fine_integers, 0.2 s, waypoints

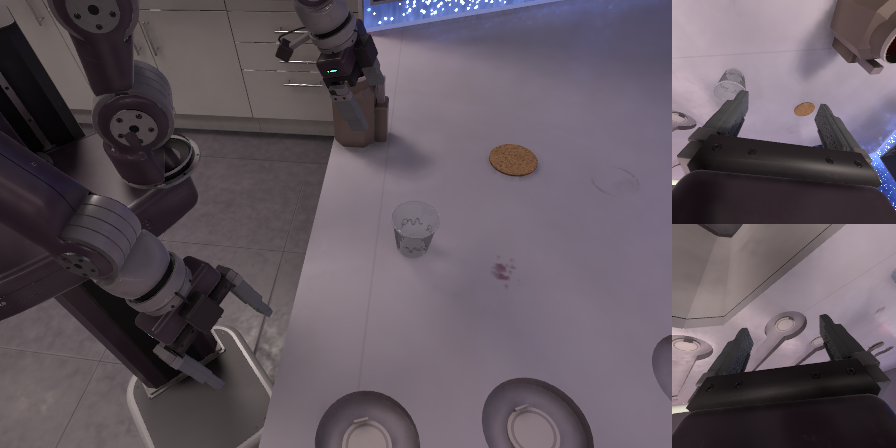R 393 142 154, 30 29 -91, -36 92 17, 94. L 184 523 234, 13 33 -94, -56 80 20, 94. Camera 693 122 683, -55 34 -76, 59 81 -6
39276,14219,15429,-4712,27279,3427,9400,18400,52261,23390,-8302,27698,4109,9400

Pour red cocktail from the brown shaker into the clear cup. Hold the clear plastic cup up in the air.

39777,17611,15185,-5599,26048,4339,9400,15953,54778,23532,-9892,26438,5298,9400
